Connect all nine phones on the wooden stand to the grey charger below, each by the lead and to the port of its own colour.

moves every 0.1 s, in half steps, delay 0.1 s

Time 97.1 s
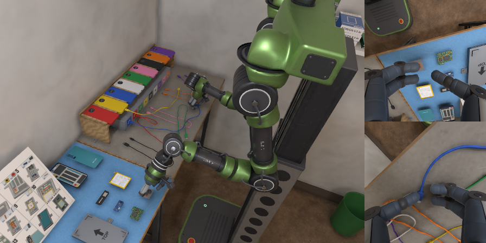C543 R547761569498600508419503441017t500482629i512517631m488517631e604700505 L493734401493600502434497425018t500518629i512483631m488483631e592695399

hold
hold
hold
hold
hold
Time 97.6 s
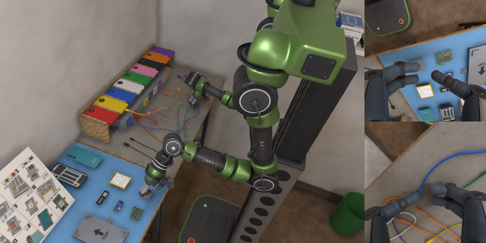C543 R547760569498600508419503441017t500482629i512517631m488517631e604700505 L493734401493600502434497425018t500518629i512483631m488483631e592695399

hold
hold
hold
hold
R500478512m500501500
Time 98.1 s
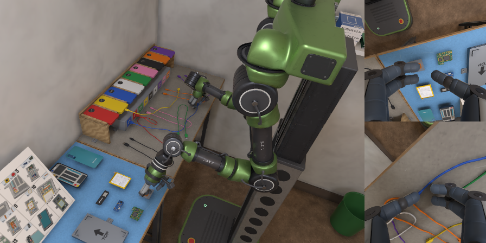C543 R547760569498600508419503441017t500482629i512517631m488517631e604700505 L493734401493600502434497425018t500518629i512483631m488483631e592695399

R495456528
R490434554500498500500
R487426576
R485424592
R484426602500498500500
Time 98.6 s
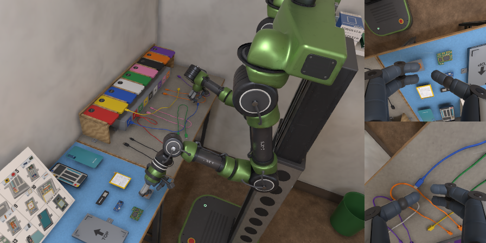C543 R545750578498600508420503440018t500482629i512517631m488517631e598700510 L493734401493600502434497425018t500518629i512483631m488483631e592695399

R484430606500496500500
R484434606
R487442596
R489450584502498500500
R494466556
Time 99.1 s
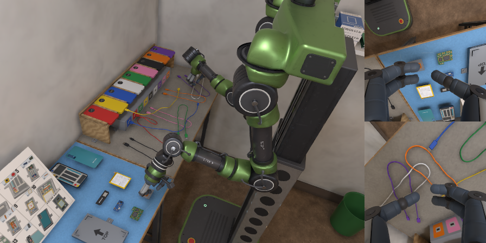C543 R542737599498600507421503439018t500482629i512517631m488517631e586697524 L493734401493600502434497425018t500518629i512483631m488483631e592695399

hold
hold
hold
hold
B500499500
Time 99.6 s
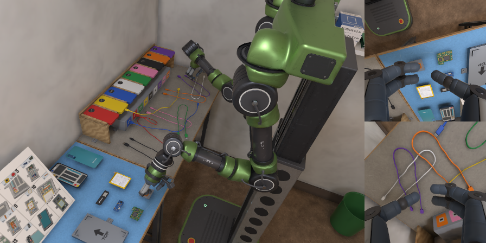C543 R541733605498600508421503438018t500482629i512517631m488517631e585696526 L493734401493600502434497425018t500518629i512483631m488483631e593695399

B500492500
B500478500
B501464500
R506506510498500500500 B501454500
B501450499
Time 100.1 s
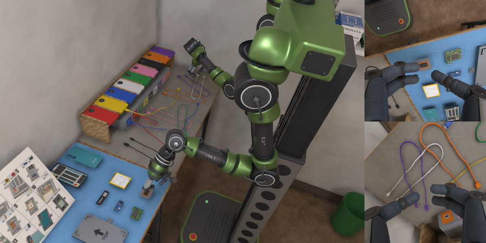C543 R546733617498600508421504438018t500482629i512517631m488517631e589696539 L498734413493600503434497425018t500518629i512483631m488483631e597695411

B501451499
B501459500
B500472500
B500488500
hold
